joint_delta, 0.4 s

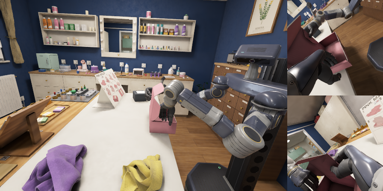R joints 39 59 -51 80 105 -44 28, 614 -69 964, -2 99 -14, 98 4 17, 1, tips 16 31 123, 20 48 125, 4 46 125, -12 47 120, -27 49 109. L joints 36 90 -63 69 108 -95 -44, 519 137 891, -7 4 -100, -10 99 4, 35, tips 15 -22 124, 22 -72 125, 4 -71 125, -12 -73 122, -27 -75 109. Torso joints 361. Base. Camera 667 796 1251, 0 -95 -32, -100 -1 5

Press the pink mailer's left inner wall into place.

R499499500498500499497499t502530487i499480489m501487491r500501500l500500500 L598453565552569485484525t500512500i499489500m500486502r500489500l500489500 B500500500
